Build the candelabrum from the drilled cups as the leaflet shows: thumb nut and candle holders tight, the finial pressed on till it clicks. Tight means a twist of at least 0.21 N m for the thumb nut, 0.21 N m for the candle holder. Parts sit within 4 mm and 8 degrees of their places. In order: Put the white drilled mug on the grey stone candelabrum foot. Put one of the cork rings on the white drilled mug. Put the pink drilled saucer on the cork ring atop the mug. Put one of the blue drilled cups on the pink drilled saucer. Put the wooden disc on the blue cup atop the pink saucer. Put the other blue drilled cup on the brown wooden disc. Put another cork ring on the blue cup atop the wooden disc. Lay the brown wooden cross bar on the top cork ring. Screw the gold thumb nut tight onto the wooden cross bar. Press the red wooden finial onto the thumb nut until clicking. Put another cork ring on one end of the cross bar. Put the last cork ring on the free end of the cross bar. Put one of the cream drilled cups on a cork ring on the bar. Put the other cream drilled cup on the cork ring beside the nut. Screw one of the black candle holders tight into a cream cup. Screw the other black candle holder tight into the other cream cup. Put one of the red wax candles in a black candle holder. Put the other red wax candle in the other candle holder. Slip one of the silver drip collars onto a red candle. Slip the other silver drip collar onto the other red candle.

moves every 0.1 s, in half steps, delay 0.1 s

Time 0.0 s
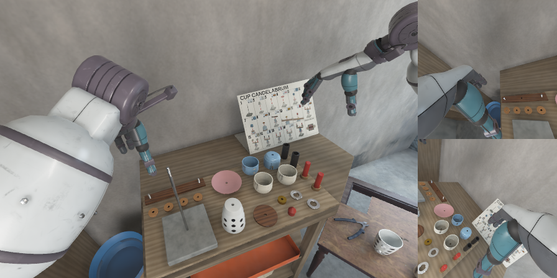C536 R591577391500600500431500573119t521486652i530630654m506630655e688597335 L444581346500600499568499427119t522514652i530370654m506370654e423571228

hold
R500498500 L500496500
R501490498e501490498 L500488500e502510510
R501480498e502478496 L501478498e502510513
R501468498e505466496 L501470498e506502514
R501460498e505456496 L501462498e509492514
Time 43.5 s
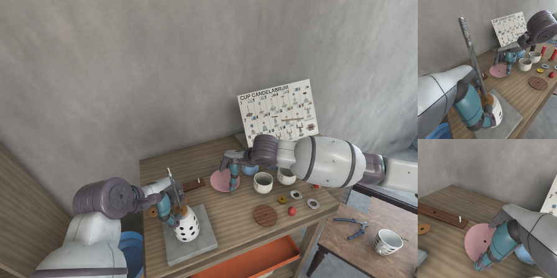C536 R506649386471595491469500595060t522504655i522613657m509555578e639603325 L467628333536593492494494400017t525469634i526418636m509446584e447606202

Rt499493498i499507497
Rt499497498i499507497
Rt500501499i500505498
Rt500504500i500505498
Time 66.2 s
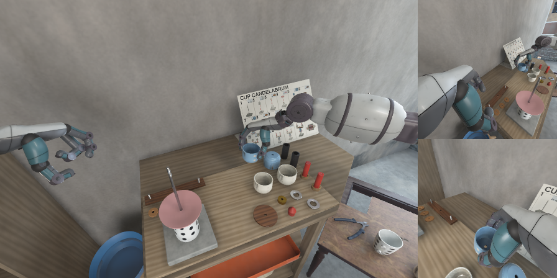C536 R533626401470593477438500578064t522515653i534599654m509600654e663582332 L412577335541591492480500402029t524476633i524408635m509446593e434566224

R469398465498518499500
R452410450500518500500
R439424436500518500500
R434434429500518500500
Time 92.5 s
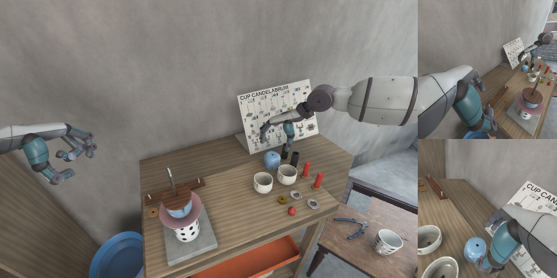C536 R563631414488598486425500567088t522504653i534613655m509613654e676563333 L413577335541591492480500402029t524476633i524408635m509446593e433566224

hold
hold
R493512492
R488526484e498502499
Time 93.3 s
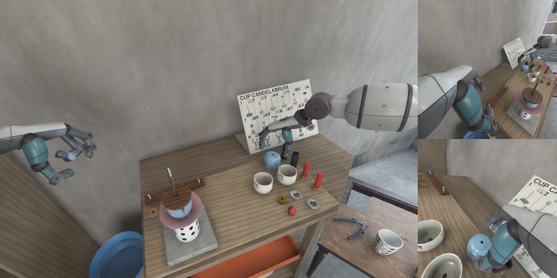C536 R560641411489598487425501567088t522504653i534613655m509613654e674566333 L412577335541591492480500402029t524476633i524408635m509446593e434566224

R497540494
R497526496
hold
hold
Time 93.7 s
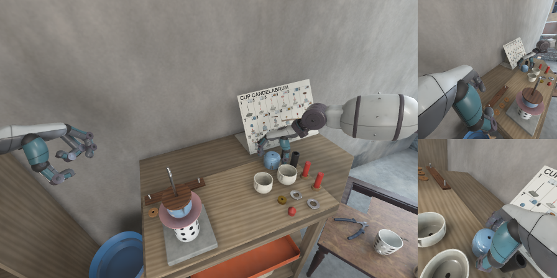C536 R560648410489598487426501567088t522504653i534613655m509613654e673569333 L413577335541591492480500402029t524476633i524408635m509446593e434566224

hold
hold
Rt500501500i500499500m500498500
R500500500500502500500t500504500i500496500m500495500
Rm500495500
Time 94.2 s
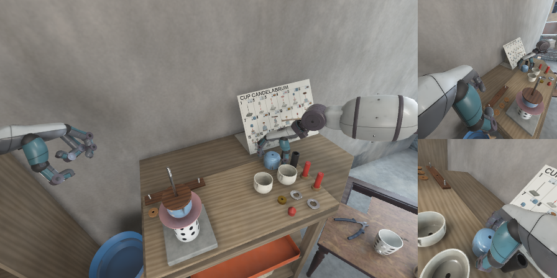C536 R560648410489598487426501567086t522505653i534612655m509611654e673569333 L412577335541591492480500402029t524476633i524408635m509446593e434566224

Rt500504500i500496500m500495500
Rt500504500i500496500m500495500
Rt500504500i500496500m500495500
Rt500504500i500496500m500495500
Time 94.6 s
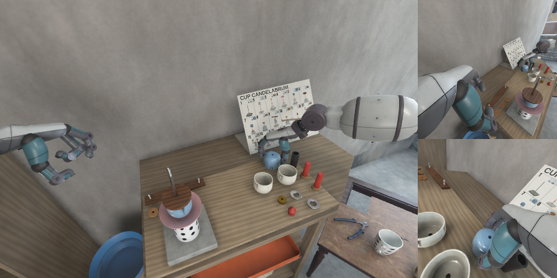C536 R560648410489598487426501567077t522509653i534607655m509605654e673569333 L412577335541591492480500402029t524476633i524408635m509446593e434566224

Rt500504500i500495500m500495500
Rt500504500i500495500m500495500
Rt500504500i500495500m500495500
Rt500499500i500495500m500501500
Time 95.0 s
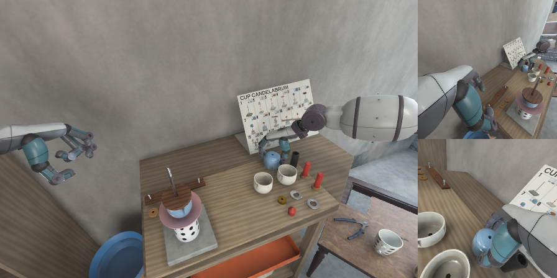C536 R560648410489598487426501567067t522513653i534601655m509600655e673569333 L412577335541591492480500402029t524476633i524408635m509446593e434566224

Ri500495500m500501500
R500488500t499501500i500499500m500499500
R500476500t500509499i499498499m500495499
R500468500t501516499i499495499m500492498
R501470498499498502500t501520498i499492499m500491498
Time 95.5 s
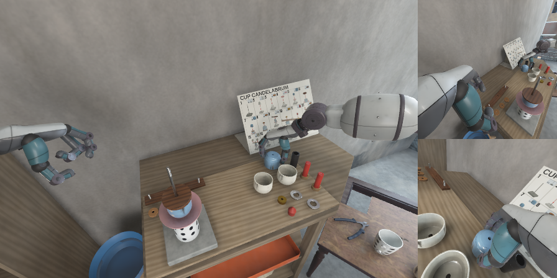C536 R560645410489598487426500567065t522514653i534598654m509600655e674568333 L412577335541591492480500402029t524476633i524408635m509446593e434566224

R500480500t501517498m500490498
Rt501518498i500491499m500489498
hold
hold
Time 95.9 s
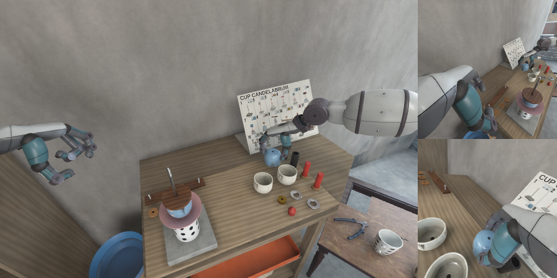C536 R560642410488598486426500567063t522515653i534597654m509600654e674567333 L413577335541591492480500402029t524476633i524408635m509446593e434566224

R500502500
R500506500
R501514498
R500516500
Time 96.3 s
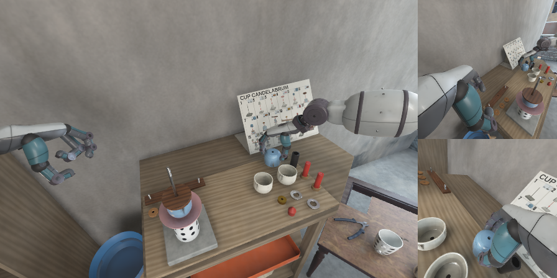C536 R559643410488598486425500567062t522515653i534597654m509599654e674568333 L412577335541591492480500402029t524476633i524408635m509446593e434566224

R500516500
R500512500
hold
hold
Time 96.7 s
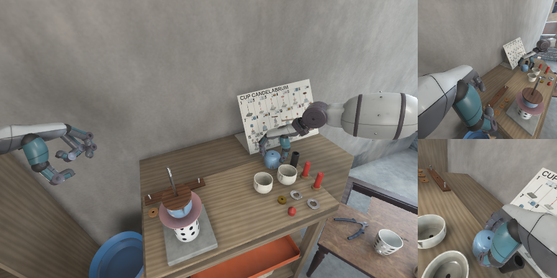C536 R559646410488598486426500567062t522515653i534597654m509599654e674569333 L412577335541591492480500402029t524476633i524408635m509446593e434566224

hold
R500502500501502498500t500514499i499494500m500492499
Rt500505500i500498500m500497500e501492503
R500500500500500500500t500499500i500501500m500501500
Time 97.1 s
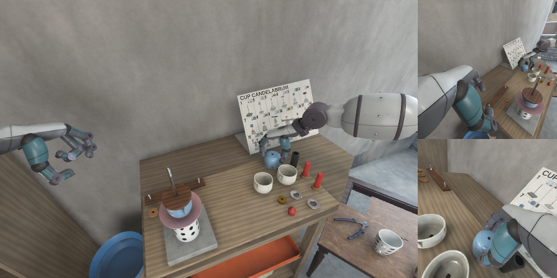C536 R560646410488598487426500567063t522515653i534597654m509599654e674569333 L412577335541591492480500402029t524476633i524408635m509446593e434566224

hold
Rt500499500i500501500m500501500
R500500500i500501500m500501500
R500504500t500498500i500503500m500503500
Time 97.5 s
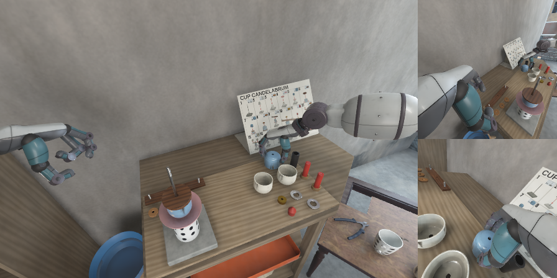C536 R560646410488598487426500567066t522513653i534598654m509601655e674568333 L412577335541591492480500402029t524476633i524408635m509446593e433566224

R500506500t500495500i500508500m500506500
R500508500m500504500
R500508500t500498500
R502510501t500501500i499501500
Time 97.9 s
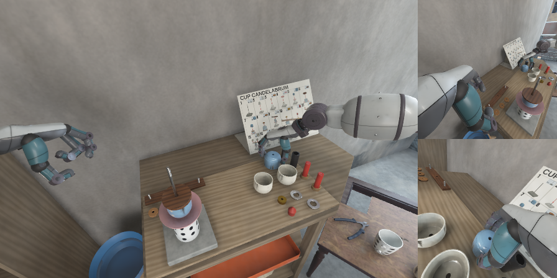C536 R560648410488598487426500567077t522508653i534606654m509606655e673568333 L412577335541591492480500402029t524476633i524408635m509446593e433566224

R502508501
hold
R500502500
hold
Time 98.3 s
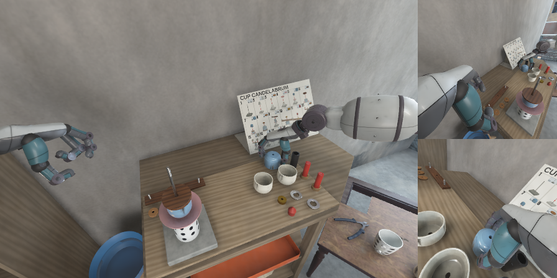C536 R560649410488598487426500567076t522510653i533606654m509606655e673569333 L412577335541591492480500402029t524476633i524408635m509446593e433566224

hold
Rt500502500i500498500m500498500
Rt500505500i500494500m500495500
hold
Rt500505500i500495500m500495500
Rt500499500i500495500m500495500
Ri500495500m500499500
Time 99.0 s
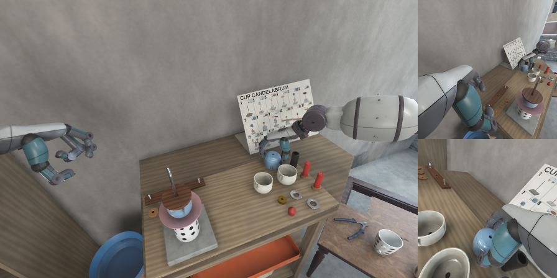C536 R560649410488598487426500567067t522513653i533600654m509601655e673569333 L412577335541591492480500402029t524476633i524408635m509446593e433566224

Rt500504500i500499500m500498499
Rt500514499i500497500m500496499
Rt501522498i500494499m499492498
R500498500t501522498i499492499m499491498
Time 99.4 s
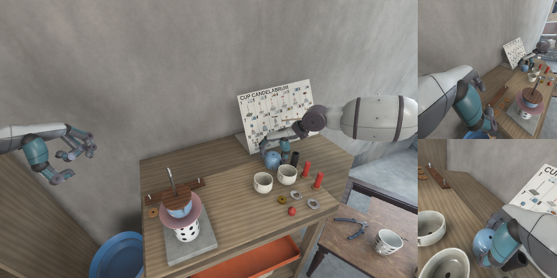C536 R560649410488598487426500567065t522513653i534598654m509600654e673569333 L412577335541591492480500402029t524476633i524408635m509446593e433566224

R500488500t501522498i499489499m499488498
R500474500m500488498
R500466500
R500468500
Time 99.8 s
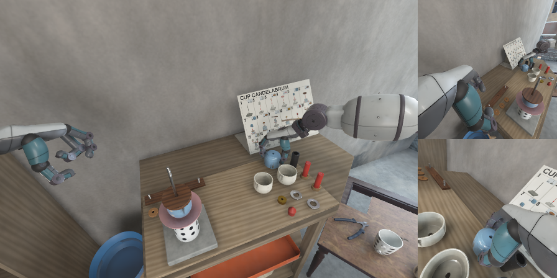C536 R560646410488598487426500567063t522515653i533598654m509599654e674567333 L412577335541591492480500402029t524476633i524408635m509446593e433566224

R500480500
hold
hold
hold
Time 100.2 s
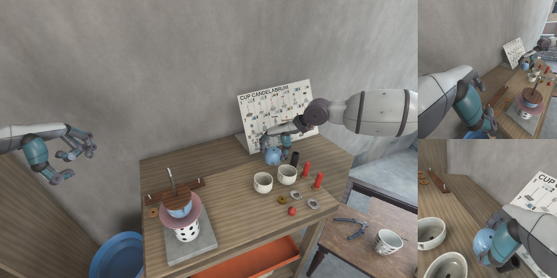C536 R560642410488598487426500567063t522515653i534598655m509599654e675566333 L412577335541591492480500402029t524476633i524408635m509446593e433566224

R500484500
R499464497500502500500
R492436494500504500500
R480420482500506500500
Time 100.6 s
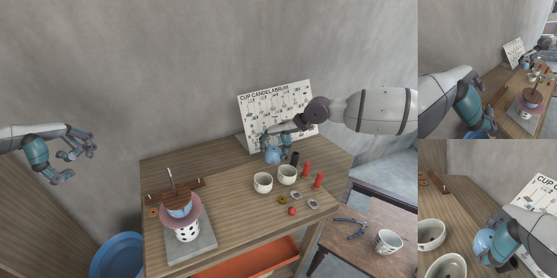C536 R560640410488598487426500567063t522515653i534598655m509599654e675565333 L412577335541591492480500402029t524476633i524408635m509446593e433566224

R458418464500508500500e501472507
R440430447500508500500e490478510
R428440439500506500500e479488514
R426444438500506500500e474496515
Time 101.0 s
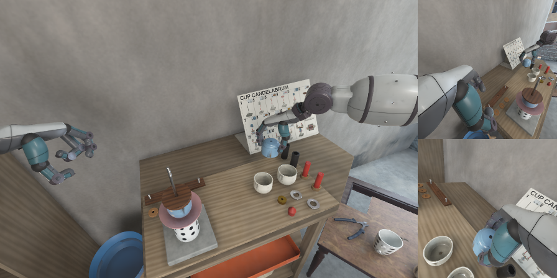C536 R552624404487598488430500571063t522515653i534598655m509599654e676560334 L413577335541591492480500402029t524476633i524408635m509446593e434566224

R426444438498506499500e466498516
R429444437498508499500e462498516
R426440438500508500500e458496519
R427446436500506500500
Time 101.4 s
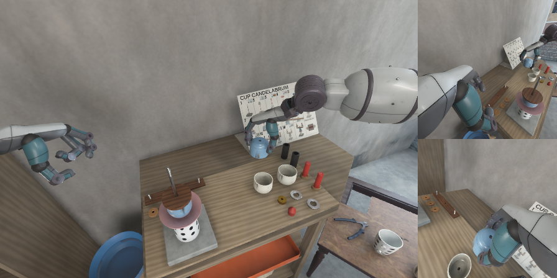C536 R537613391487598488433500575063t522515653i534598655m509599654e670560337 L412577335541591492480500402029t524476633i524408635m509446593e434566224

R426444438500506500500
R426440438500506500500
R426442438500506500500
R427446436500508500500e430492521
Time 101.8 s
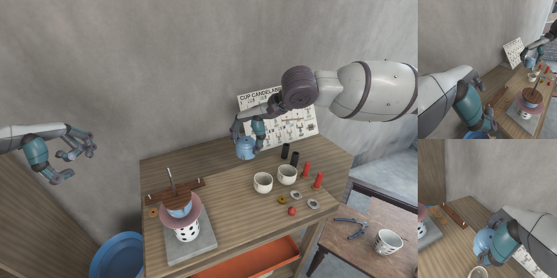C536 R522602379486598489437500578063t522515653i534598655m509599654e659560342 L412577335541591492480500402029t524476633i524408635m509446593e433566224

R428444439500508500500e425486521
R427442436500506500500e422486519
R427444436498506499500e416488517
R427444436500508500500e412486517
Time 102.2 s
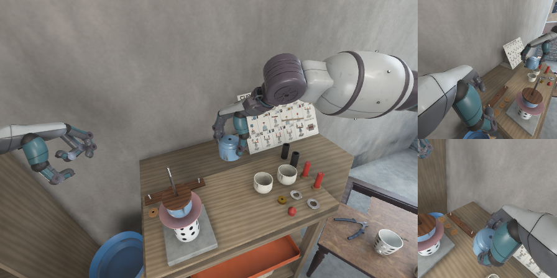C536 R507590366486598490441500581063t522515653i534598655m509599654e645558346 L412577335541591492480500402029t524476633i524408635m509446593e434566224

R428442439500508500500e409482513
R427444436501506498500e407480509
R426442438500506500500e402476505
R427442436500506500500e402474502
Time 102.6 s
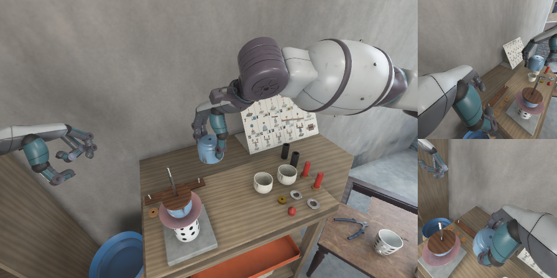C536 R493579354485598490446501584063t522515653i534598655m509599654e626555349 L412577335541591492480500402029t524476633i524408635m509446593e434566224

R429448437500508500500e401474499
R428444439501508498500e398470496
R428446439501506498500e401468490
R433456442500506500500e410472486
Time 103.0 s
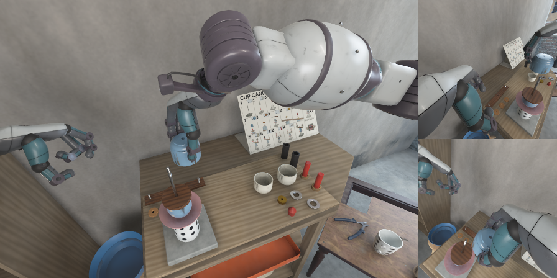C536 R478568341485598491451501587063t522515653i534598655m509599654e606549349 L412577335541591492480500402029t524476633i524408635m509446593e433566224

R456488463e447490490
R482516486
R502524501
hold
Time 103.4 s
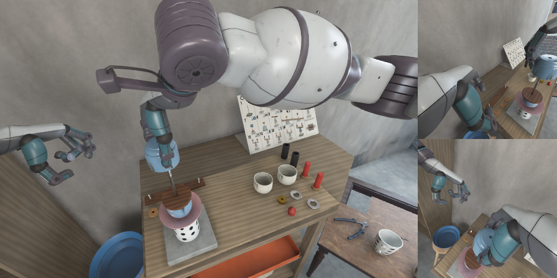C536 R468565333486599491453501588063t522515653i534598655m509599654e594548347 L412577335542591492480500402029t524476633i524408635m509446593e433566224

R502498501
hold
hold
hold
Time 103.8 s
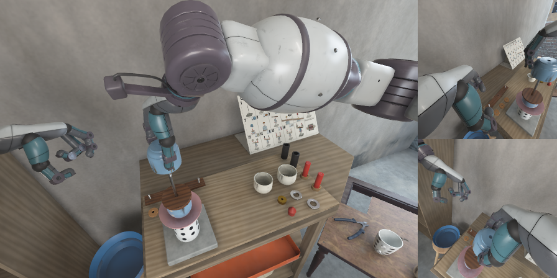C536 R469566334485598491453501588063t522515653i534598655m509599654e595548347 L413577335541591492480500402029t524476633i524408635m509446593e434566224

R499512502
R499528502
R500546500
R500554500499500497500
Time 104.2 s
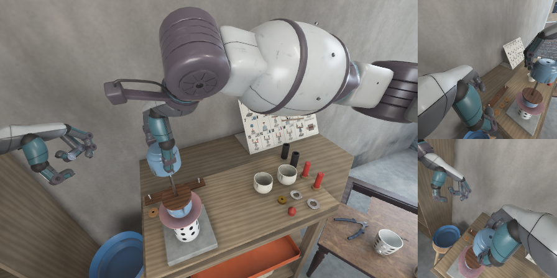C536 R468568334485598491453501588063t522515653i534598655m509599654e595549346 L412577335541591492480500402029t524476633i524408635m509446593e433566224

R500556500e508524498
R500550500e508520498
R500540500e508518498
R502530501e505516498
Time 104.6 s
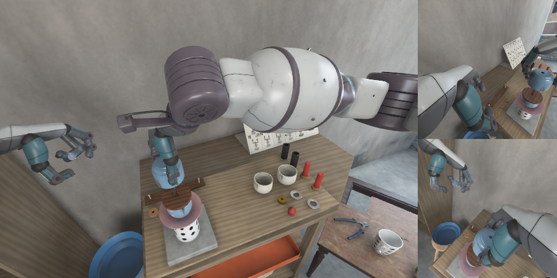C536 R468580334486599491453502588063t522515653i534598655m509599654e596555346 L412577335541591492480500402029t524476633i524408635m509446593e434566224

R502518501e505510498
R500510500
R498502499
R500502500
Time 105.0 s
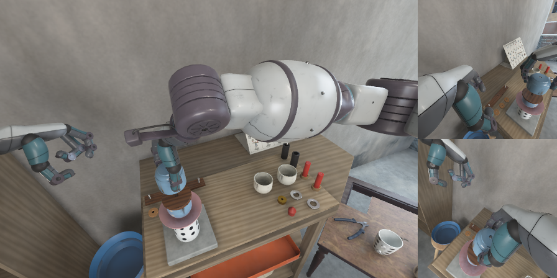C536 R468584334486599491453502588063t522515653i534598655m509599654e597557345 L412577335541591492480500402029t524476633i524408635m509446593e434566224

hold
hold
R500510500
R500526500
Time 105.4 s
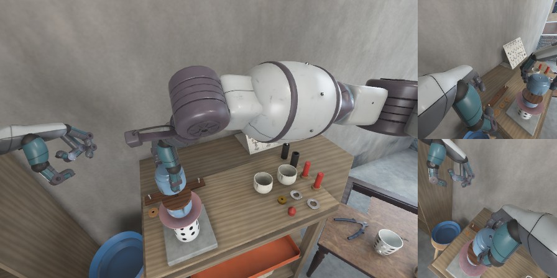C536 R468584334486599491453502588063t522515653i534598655m509599654e597557345 L412577335541591492480500402029t524476633i524408635m509446593e434566224

R500548500
R499558502
R500552500e506522497
R500532500
